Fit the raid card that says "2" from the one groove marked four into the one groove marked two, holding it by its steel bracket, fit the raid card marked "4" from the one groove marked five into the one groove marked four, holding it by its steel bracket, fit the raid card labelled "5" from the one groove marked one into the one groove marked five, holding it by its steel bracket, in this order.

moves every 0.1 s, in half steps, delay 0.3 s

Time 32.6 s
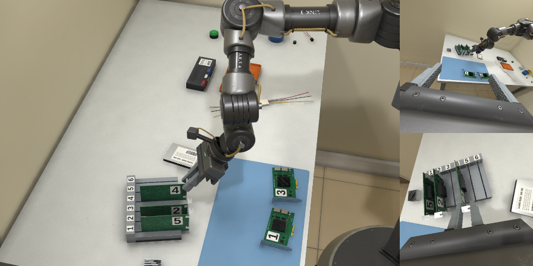C545 R490779484440580491494507600017e525690543 L597717405418535545544487589110e701727354

R500500500
hold
hold
R500500500501500499510
R500500500501500499505
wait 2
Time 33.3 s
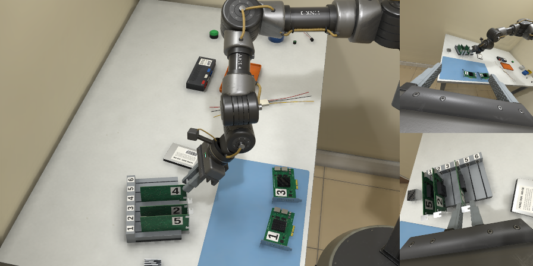C545 R490779484440579491494507600017e525690543 L597717405418535545544487589110e701727354

hold
hold
R504494502
R511486503
R520474503
R525466503
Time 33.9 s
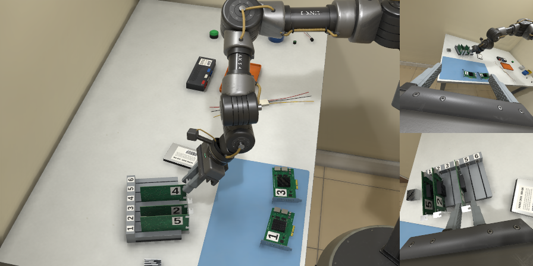C545 R490779484440580491494506600022e525690542 L597717405418535545544487589110e701727354

R530462494
R530462477
R527470450499500501500
R517486425500500503500
R510498413500500503500e510498410
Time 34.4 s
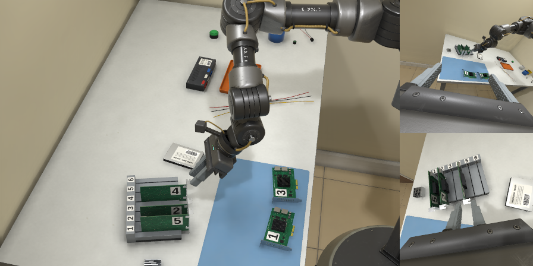C545 R496772484440580491494507600022e525686543 L597717405418535545544487589110e701727354

R507502418e513498415
R501506435e513500435
R494512459499500501500e508508462
R492514480e503510483
R494508494e500506494
